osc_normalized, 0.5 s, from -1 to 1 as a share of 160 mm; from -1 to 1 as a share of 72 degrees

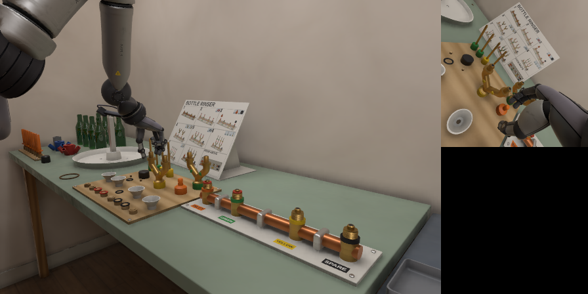R 427 -134 135, 3 1 -100, 99 -16 3, 35, tips 13 15 104, 20 63 105, 5 63 105, -8 33 56. Base. Camera -184 -717 318, 85 49 -20, 50 -87 -1

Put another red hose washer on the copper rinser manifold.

[-0.185, 0.707, -0.093, -0.007, -0.003, 0.249, 0.17, 0.000, -0.004, -0.002, 0.000, -0.008, 0.001, 0.000, -0.009, 0.003, 0.000, 0.000, -0.009, 0.000, 0.000, 0.000]
